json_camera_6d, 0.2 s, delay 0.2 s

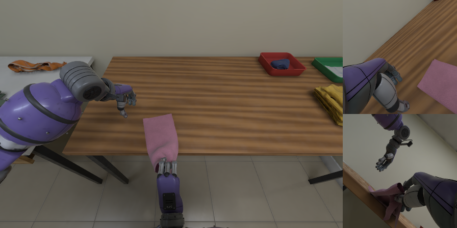R -14 181 463, 6 -34 94, -14 -93 -33, 0, tips 24 58 120, 22 70 125, 5 41 120, -12 50 119. L -165 -21 515, -1 65 76, -21 74 -64, 50, tips 15 -15 124, 21 -79 125, 4 -80 126, -13 -80 121. Base. Head 0 52. Camera 507, 0 -62 -78
{"right": {"position": [-0.014, 0.181, 0.463], "rotation": [-0.989, 0.112, 0.099, -0.139, -0.934, -0.330], "gripper": 0.000, "thumb": [0.024, 0.058, 0.120], "index": [0.022, 0.070, 0.125], "middle": [0.005, 0.041, 0.120], "ring": [-0.012, 0.050, 0.119]}, "left": {"position": [-0.165, -0.021, 0.515], "rotation": [0.978, 0.165, -0.131, -0.211, 0.741, -0.638], "gripper": 0.050, "thumb": [0.015, -0.015, 0.124], "index": [0.021, -0.079, 0.125], "middle": [0.004, -0.080, 0.126], "ring": [-0.013, -0.080, 0.121]}, "base": [0.000, 0.000, 0.000], "head": [0.000, 0.902]}

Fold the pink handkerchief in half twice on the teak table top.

{"right": {"position": [-0.020, 0.180, 0.455], "rotation": [-0.989, 0.098, 0.109, -0.129, -0.936, -0.328], "gripper": 0.000, "thumb": [0.022, 0.087, 0.099], "index": [0.021, 0.045, 0.117], "middle": [0.005, 0.039, 0.119], "ring": [-0.012, 0.050, 0.119]}, "left": {"position": [-0.102, 0.008, 0.536], "rotation": [0.978, 0.163, -0.133, -0.210, 0.730, -0.650], "gripper": 0.050, "thumb": [0.015, -0.015, 0.124], "index": [0.021, -0.079, 0.125], "middle": [0.004, -0.079, 0.126], "ring": [-0.013, -0.080, 0.121]}, "base": [0.000, 0.000, 0.000], "head": [-0.002, 0.902]}
